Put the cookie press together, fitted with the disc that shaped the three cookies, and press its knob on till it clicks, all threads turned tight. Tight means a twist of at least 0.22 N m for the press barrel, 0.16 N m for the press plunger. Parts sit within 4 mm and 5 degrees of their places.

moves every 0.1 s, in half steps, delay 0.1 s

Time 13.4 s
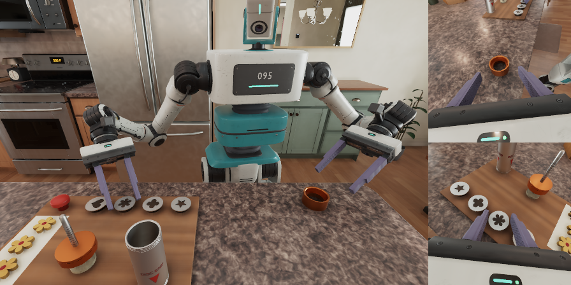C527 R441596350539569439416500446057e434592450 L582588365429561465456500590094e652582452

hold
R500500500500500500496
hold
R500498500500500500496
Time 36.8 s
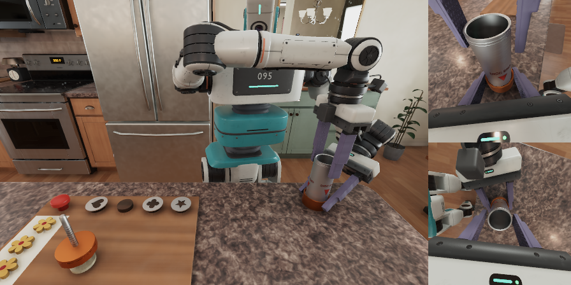C527 R570574359500600500522500402067e495505361 L567599357429560465456500590065e642590444

R500502500500406500500
R500500500500424500500
R500500500500456500500
R500500500500490500500
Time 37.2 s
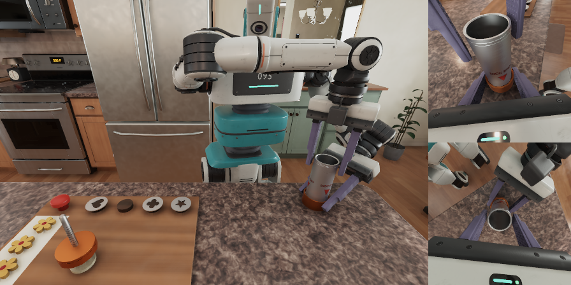C527 R570574359500600500581500441054e494508360 L567599357429560465456500590065e642590444

R500500500500528500500
R500500500500558500494
R500500500500580500500
R500500500500596500500
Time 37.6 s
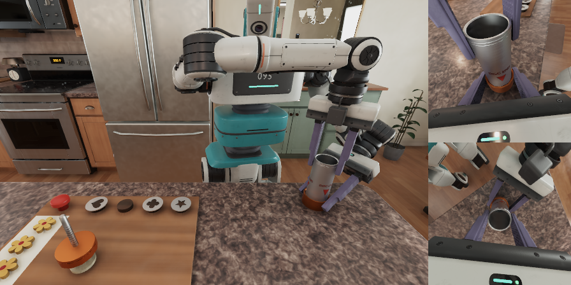C527 R570574359500600500570500429054e494507360 L567599357429560465456500590065e642590444

R500500500500602500500
R500500500500604500500e501476508
R500500500500604500500
R500500500500604500500
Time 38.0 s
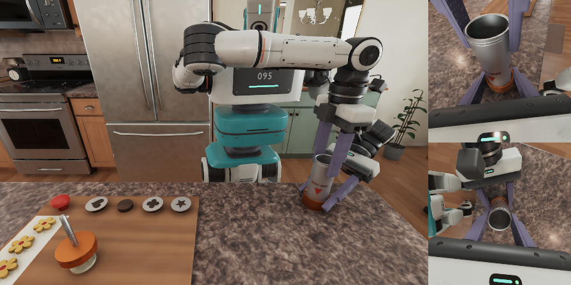C527 R570574359500600500502500400054e495504361 L567599357429560465456500590065e642590444

R500500500500604500500
R500500500500604500500
R500500500500604500500
R500500500500602500500
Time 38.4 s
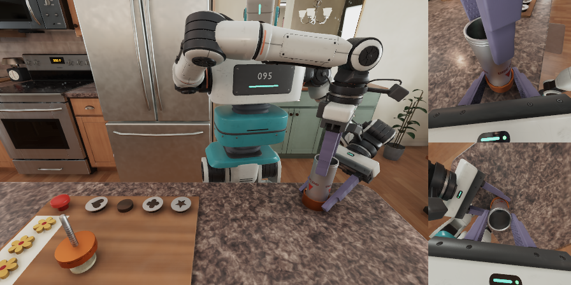C527 R570574359500600500430500429054e495499363 L567599357429561465456500590065e642590444

R500500500500602500500
R500500500500602500500
R500500500499588502500e506474515
R500500500499574502500
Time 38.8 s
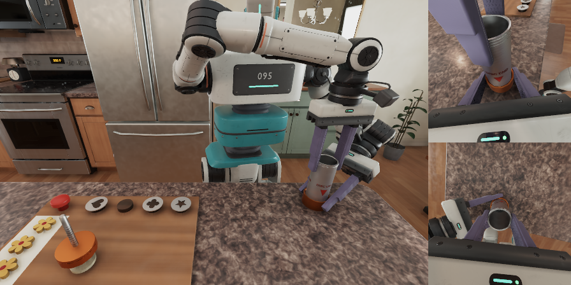C527 R570574359500600501400500499054e496495365 L567599357429561465456500590065e642590444

R500500500500570500500
R500500500500570500500
R500500500499566502500
R501500498498560499500
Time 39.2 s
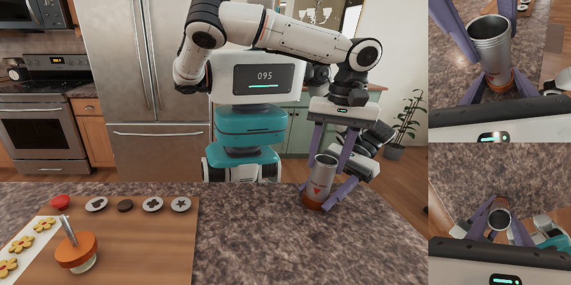C527 R570574359500600501414500551054e497491368 L567599358428560466457500590066e642590444

R500500497498540499500
hold
hold
R501500498500502500519
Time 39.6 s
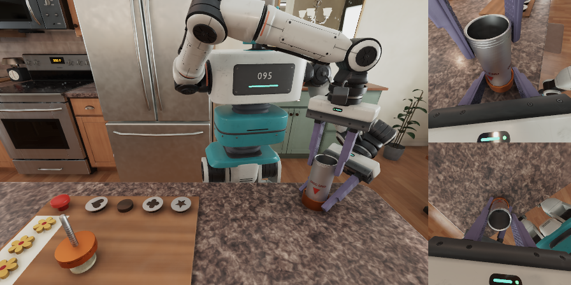C527 R570574359500600500431500573054e497489369 L567599358428560465457500590065e642590444

hold
R500500500
hold
hold
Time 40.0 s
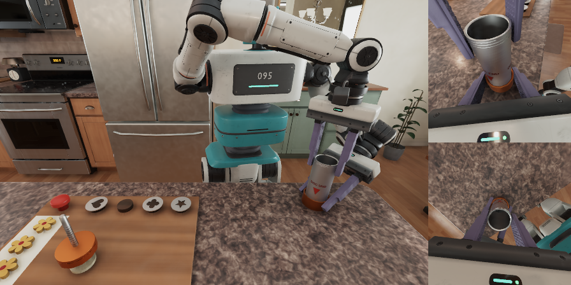C527 R570574359500600500432500573066e497489369 L567599357428560465456500590065e642590444

hold
R500498500
R500488500
R498474499
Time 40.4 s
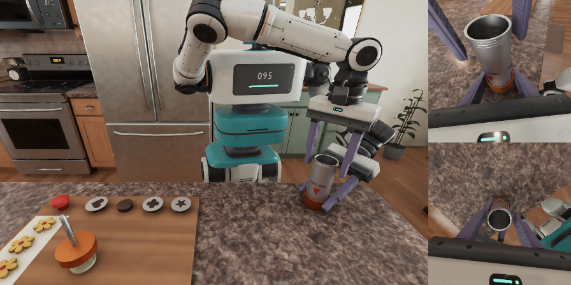C527 R570574359500600500432500573073e497489369 L567599357429560465456500590065e642590444

R491452498500498500500
R480434493500490500500
R449430483500470500500
R418436473500450500504
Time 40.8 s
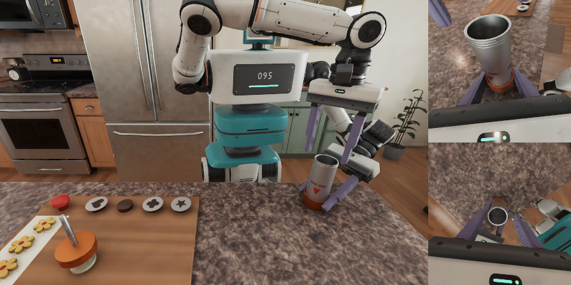C527 R566562358500600500427500569073e494485371 L567599357429560465456500590065e642590444

R399454465500430500500
R390470463502416501506
R387484463500410503500
R386492462499408502508
